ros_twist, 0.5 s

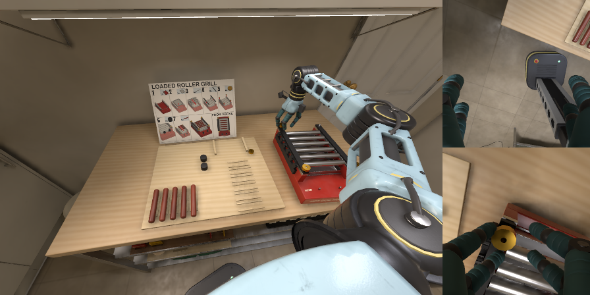R 480 -580 133, 0 0 -100, 0 -100 0, 35, tips 18 -29 132, 19 22 131, -19 21 131, -19 -22 131. L 349 342 387, 0 0 -100, 0 -100 0, 112, tips 19 66 131, 19 -66 131, -19 -66 131, -19 66 131. Base. Head -28 46. Camera 123 -36 560, 61 -33 -72, -48 -88 0

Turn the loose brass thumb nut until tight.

right_twist: {linear: {x: -0.054, y: 0.051, z: -0.003}, angular: {x: 0.01, y: 0.00, z: 0.00}}
right_gripper: {position: 0.027}
right_thumb: {thumb_x: 0.000, thumb_y: -0.001, thumb_z: 0.000}
right_index: {index_x: 0.000, index_y: 0.000, index_z: 0.000}
right_middle: {middle_x: 0.000, middle_y: 0.000, middle_z: 0.000}
right_ring: {ring_x: 0.000, ring_y: 0.000, ring_z: 0.000}
left_twist: {linear: {x: 0.001, y: -0.005, z: 0.001}, angular: {x: 0.00, y: 0.00, z: 0.00}}
left_gripper: {position: 0.112}
left_thumb: {thumb_x: 0.000, thumb_y: 0.000, thumb_z: 0.000}
left_index: {index_x: 0.000, index_y: 0.000, index_z: 0.000}
left_middle: {middle_x: 0.000, middle_y: 0.000, middle_z: 0.000}
left_ring: {ring_x: 0.000, ring_y: 0.000, ring_z: 0.000}
cmd_vel: {linear: {x: 0.000, y: -0.001}, angular: {z: -0.002}}
head: {pan: 0.00, tilt: 0.00}
